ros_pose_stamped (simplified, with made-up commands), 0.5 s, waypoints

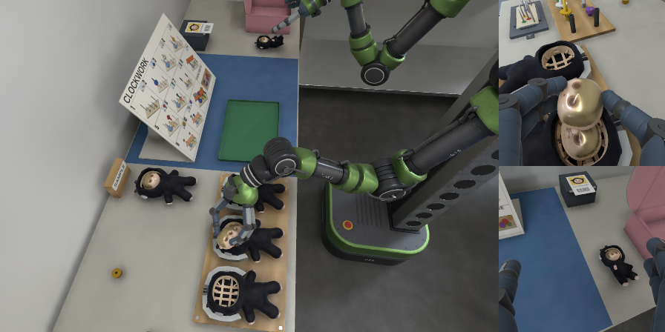R 571 -314 219, 77 -29 -57, -27 -96 13, 126, tips 0 -75 146, 12 74 147, -12 74 147. L 640 472 99, 20 83 -52, 93 -32 -16, 37, tips 0 28 145, 12 -23 146, -12 -29 147. Camera 544 691 775, 9 -53 -84, -99 -14 -1
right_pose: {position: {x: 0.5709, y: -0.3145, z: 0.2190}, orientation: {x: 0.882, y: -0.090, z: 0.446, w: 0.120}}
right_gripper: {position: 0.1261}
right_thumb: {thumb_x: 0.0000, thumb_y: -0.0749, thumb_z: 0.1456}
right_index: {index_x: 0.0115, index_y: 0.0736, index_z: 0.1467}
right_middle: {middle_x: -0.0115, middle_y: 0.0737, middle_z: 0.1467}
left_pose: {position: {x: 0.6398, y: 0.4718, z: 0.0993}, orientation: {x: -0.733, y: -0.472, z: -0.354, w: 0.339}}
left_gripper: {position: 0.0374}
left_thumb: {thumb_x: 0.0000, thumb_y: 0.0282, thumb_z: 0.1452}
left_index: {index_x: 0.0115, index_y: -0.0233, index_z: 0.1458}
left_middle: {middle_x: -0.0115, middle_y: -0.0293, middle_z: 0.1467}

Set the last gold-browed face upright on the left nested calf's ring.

right_pose: {position: {x: 0.5709, y: -0.3144, z: 0.2190}, orientation: {x: 0.882, y: -0.090, z: 0.446, w: 0.119}}
left_pose: {position: {x: 0.6306, y: 0.5700, z: 0.0933}, orientation: {x: -0.612, y: -0.621, z: -0.272, w: 0.408}}
left_gripper: {position: 0.0225}
left_thumb: {thumb_x: 0.0000, thumb_y: 0.0208, thumb_z: 0.1437}
left_index: {index_x: 0.0115, index_y: -0.0213, index_z: 0.1451}
left_middle: {middle_x: -0.0115, middle_y: -0.0190, middle_z: 0.1442}
